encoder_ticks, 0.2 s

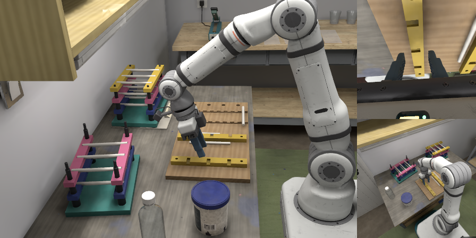R joints 11 13 116 -4 70 -9, 417 -81 74, -33 0 -94, 0 -100 0, 42. Torso joints 276. Base. Camera 307 855 706, 16 -86 -49, -99 -15 -6
2169,2199,3367,2007,2846,1947,42,276,0,0,2048

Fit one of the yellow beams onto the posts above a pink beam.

2171,2197,3372,2004,2843,1947,42,276,0,0,2048
